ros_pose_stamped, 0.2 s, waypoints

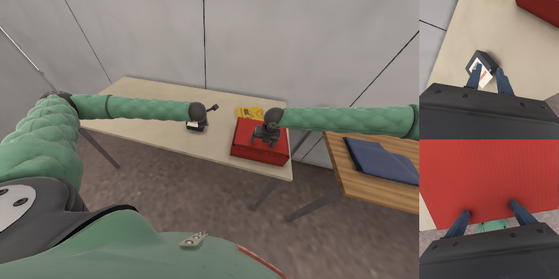R 678 -101 130, 16 1 -99, 3 -100 0, 90. L 729 237 181, 68 6 -73, -65 -41 -64, 32. Base. Head 17 49. Camera 139 25 717, 62 19 -76, 29 -96 0
right_pose: {position: {x: 0.6784, y: -0.1010, z: 0.1298}, orientation: {x: -0.997, y: -0.017, z: -0.080, w: 0.002}}
right_gripper: {position: 0.0900}
left_pose: {position: {x: 0.7288, y: 0.2371, z: 0.1808}, orientation: {x: -0.788, y: 0.496, z: -0.290, w: 0.222}}
left_gripper: {position: 0.0325}
base: {forward: 0.0000, left: 0.0000, turn_left: 0.000}
head: {pan: 0.299, tilt: 0.849}

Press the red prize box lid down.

right_pose: {position: {x: 0.6776, y: -0.1005, z: 0.1176}, orientation: {x: -0.997, y: -0.017, z: -0.077, w: 0.000}}
right_gripper: {position: 0.0901}
left_pose: {position: {x: 0.7099, y: 0.2596, z: 0.1734}, orientation: {x: -0.746, y: 0.528, z: -0.311, w: 0.262}}
base: {forward: 0.0001, left: -0.0001, turn_left: 0.000}
head: {pan: 0.297, tilt: 0.849}
